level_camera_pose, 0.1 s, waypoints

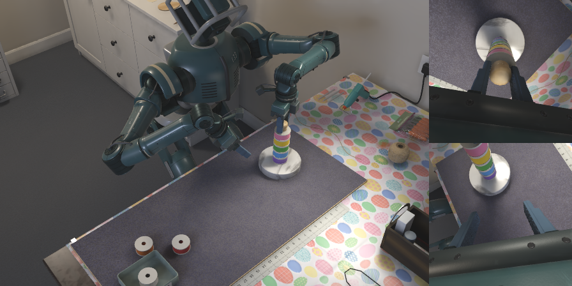R 52 1108 1197, 55 80 24, 40 0 -92, 76. L 196 1110 1294, -1 100 1, 51 0 86, 32. Base. Camera 1306, -2 67 74, 100 3 0
R513777549555580524540500408076 L549778574499600501551500586032 B500500500

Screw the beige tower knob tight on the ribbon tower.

R513777549555580523539500408076 L549778573499600500599501515021
